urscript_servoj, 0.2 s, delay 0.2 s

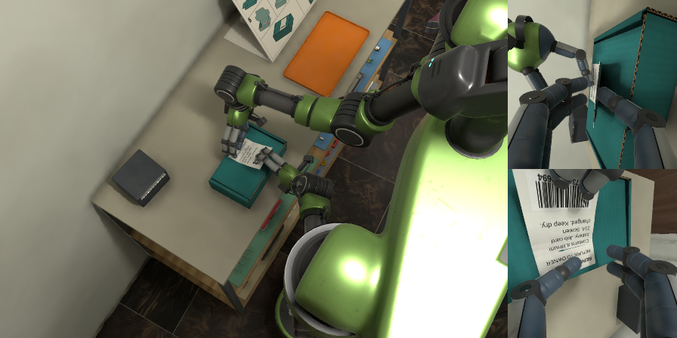R joints -6 17 66 -2 -90 -91, 516 -95 893, -19 59 -78, -2 79 61, 29, tips 0 -22 145, 12 25 147, -12 25 147. L joints -60 -5 78 -28 -51 63, 429 -112 898, 93 -23 -29, -30 -1 -95, 10, tips 0 14 144, 12 -13 146, -12 -13 146. Torso joints 799. Base. Camera 83 360 2325, 23 -28 -93, -84 -54 -5
servoj([-0.1045, 0.2904, 1.1526, -0.0426, -1.5769, -1.5968]) # right
rq_move(195) # right
set_thumb([0.000, -0.022, 0.145]) # right
set_index([0.012, 0.025, 0.147]) # right
set_middle([-0.012, 0.025, 0.147]) # right
servoj([-1.0479, -0.0803, 1.3635, -0.4832, -0.8815, 1.0919]) # left
rq_move(236) # left
set_thumb([0.000, 0.014, 0.144]) # left
set_index([0.012, -0.013, 0.146]) # left
set_middle([-0.012, -0.013, 0.146]) # left
set_torso([0.799])
set_base([0.000, 0.000, 0.0000])

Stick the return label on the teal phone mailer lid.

servoj([-0.1038, 0.2930, 1.1365, -0.0398, -1.5656, -1.5983]) # right
rq_move(162) # right
set_thumb([0.000, -0.039, 0.148]) # right
set_middle([-0.012, 0.024, 0.147]) # right
servoj([-1.0459, -0.0794, 1.3627, -0.4810, -0.8820, 1.0889]) # left
rq_move(215) # left
set_thumb([0.000, 0.022, 0.146]) # left
set_index([0.012, -0.016, 0.147]) # left
set_middle([-0.012, -0.015, 0.146]) # left
set_base([0.000, 0.000, 0.0001])
